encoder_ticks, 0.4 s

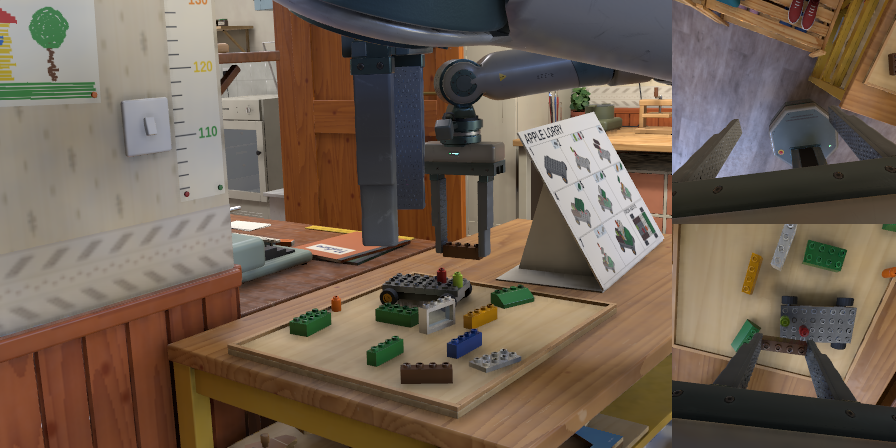R joints 109 77 -115 94 -85 84 -55, 529 -588 900, 0 1 -100, 94 -33 -1, 63. L joints 104 28 -79 110 -72 102 -95, 515 87 1090, 0 0 -100, 0 -100 0, 128. Torso joints 652. Base. Camera 404 717 1212, 24 -95 -20, -97 -24 -5
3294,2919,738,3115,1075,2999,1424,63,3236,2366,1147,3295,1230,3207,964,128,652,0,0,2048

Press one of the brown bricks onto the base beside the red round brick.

3263,2886,740,3051,1081,2974,1318,50,3237,2367,1147,3295,1231,3207,965,128,652,0,0,2048
